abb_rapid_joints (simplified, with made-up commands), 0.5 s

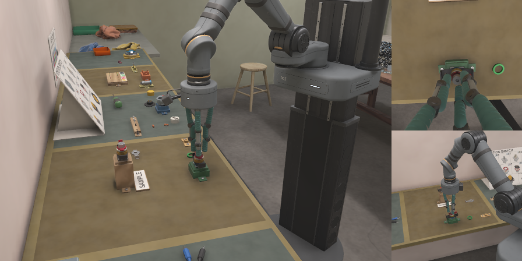R joints -9 8 41 101 -12 45 154, 600 29 83, -1 0 -100, 27 -96 0, 22. Torso joints 818. Base. Camera 1226 772 562, -58 -71 -40, -77 64 0
MoveAbsJ [-9.0,8.3,41.0,100.8,-11.9,44.8,153.9], v10, fine, tool0;
g_MoveTo 22.2;
Set_torso [818.4];
Set_base [0.0,0.0,0.0];

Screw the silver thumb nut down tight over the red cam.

MoveAbsJ [-1.1,-2.9,40.2,101.4,-11.9,45.0,93.7], v100, fine, tool0;
Set_base [-0.1,-0.1,0.0];
